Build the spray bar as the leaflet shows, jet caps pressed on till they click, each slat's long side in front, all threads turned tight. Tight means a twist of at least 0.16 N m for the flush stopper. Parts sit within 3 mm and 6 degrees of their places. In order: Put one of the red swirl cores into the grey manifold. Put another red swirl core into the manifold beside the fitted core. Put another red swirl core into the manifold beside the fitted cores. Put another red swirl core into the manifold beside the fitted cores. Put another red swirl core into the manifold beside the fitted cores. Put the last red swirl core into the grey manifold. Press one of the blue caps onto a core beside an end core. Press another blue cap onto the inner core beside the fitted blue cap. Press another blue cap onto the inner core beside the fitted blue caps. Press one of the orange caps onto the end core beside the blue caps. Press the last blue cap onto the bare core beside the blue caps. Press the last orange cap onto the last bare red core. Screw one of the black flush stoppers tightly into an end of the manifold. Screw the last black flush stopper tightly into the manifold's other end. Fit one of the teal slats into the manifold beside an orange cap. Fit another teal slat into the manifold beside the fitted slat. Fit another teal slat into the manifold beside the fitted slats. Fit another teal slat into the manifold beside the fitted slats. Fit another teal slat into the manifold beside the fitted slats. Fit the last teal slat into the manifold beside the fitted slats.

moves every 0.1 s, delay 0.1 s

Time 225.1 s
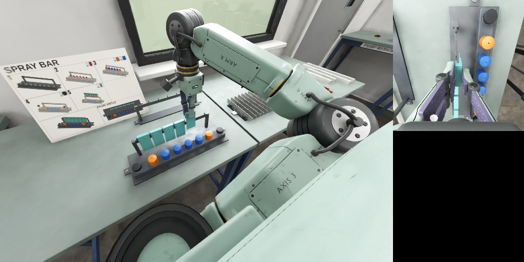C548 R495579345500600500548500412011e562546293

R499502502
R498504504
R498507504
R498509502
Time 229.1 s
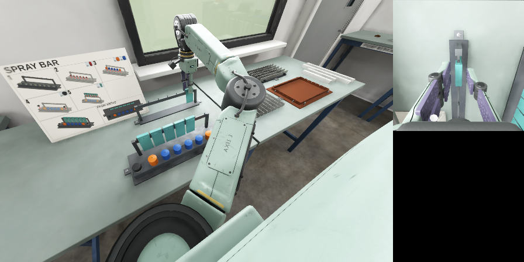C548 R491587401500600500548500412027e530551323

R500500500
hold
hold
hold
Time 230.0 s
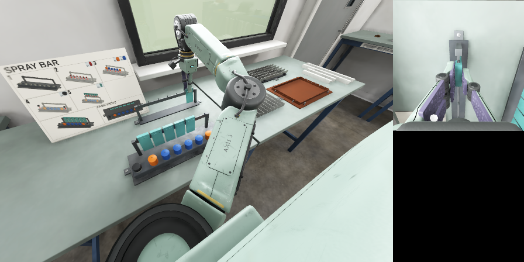C548 R491587401500600500548500412011e530551323

R503474495
R508463486
R513461475
R514466464
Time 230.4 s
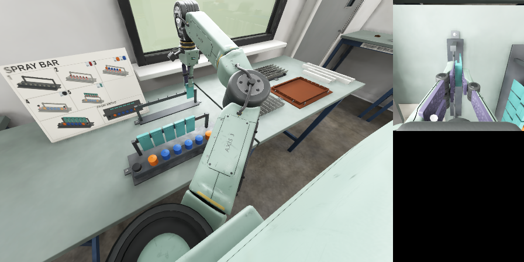C548 R494576397500600500548500412011e530547321

R512474456
R508481450
R505486449
R505489448
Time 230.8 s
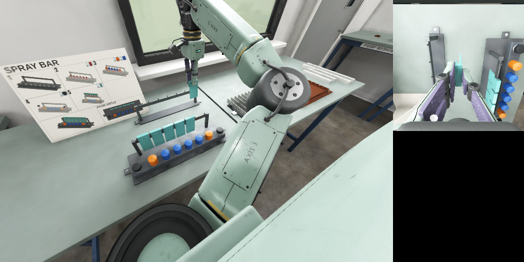C548 R498565376500600501548501412011e546540308

R507490448
R512494450
R517501453
R515519466e526510473
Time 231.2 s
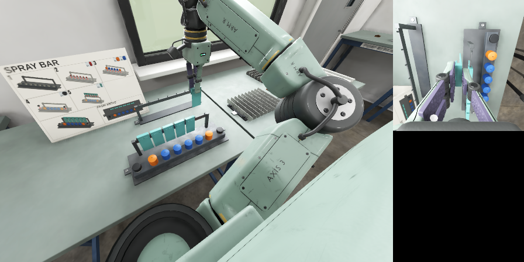C548 R502563355500600501548501412011e558540295

R509535482e519509479
R503541494e512504484
R501534499e508505491
R500519500e504505497
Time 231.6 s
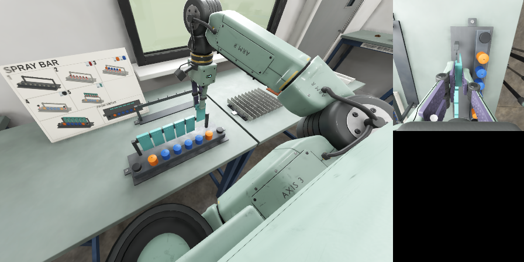C548 R505577351500600500548500412011e563543288

R500508500
hold
hold
R499502502
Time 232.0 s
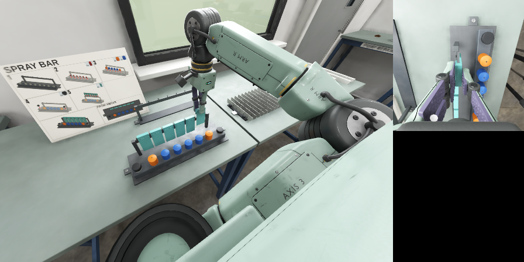C548 R505579351500600500548500412011e564544288

R498504504
R498507504
R499509502
R500511501
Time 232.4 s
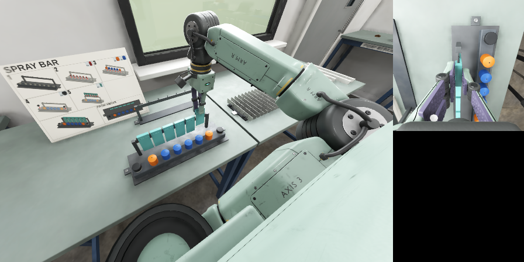C548 R504581352500600500548500412011e564544289

R500511500
R500511500
R500510500500500500513
R500506500
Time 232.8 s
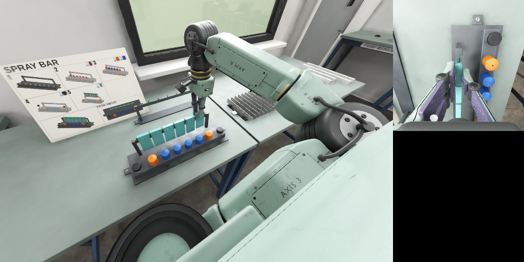C548 R504586352500600500548500412011e565547289

hold
hold
hold
hold
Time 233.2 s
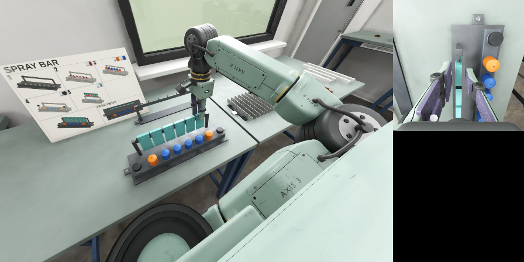C548 R504586352500600500548500412024e565547289

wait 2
R500491500
R500480500500500500536
R500468499
R501462498
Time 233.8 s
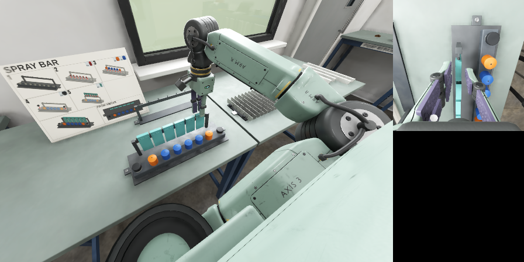C548 R504581352500600500548500412026e564546289

R503460495e494487500
R504462493e496494503
R505471491e498498502
R505481491
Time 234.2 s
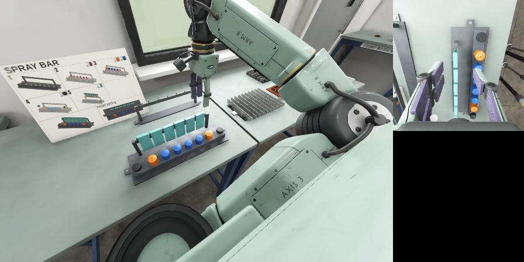C548 R505564349500600500548501412060e562541289

R504490494
hold
hold
R500501500
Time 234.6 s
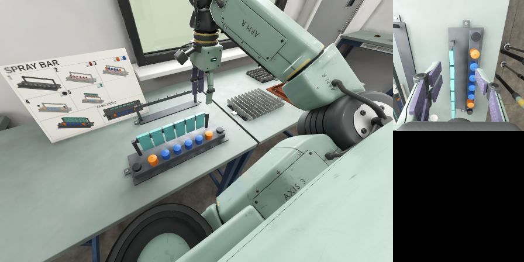C548 R506562348500600500548500412060e562540288

hold
hold
hold
hold
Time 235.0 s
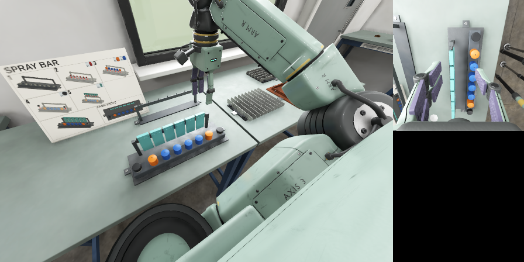C548 R506562348500600500548500412060e562540288

hold
hold
hold
hold
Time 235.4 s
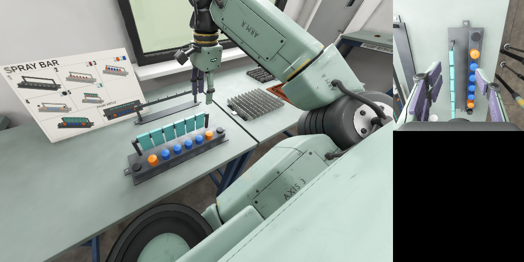C548 R506562348500600500548500412060e562540288

done
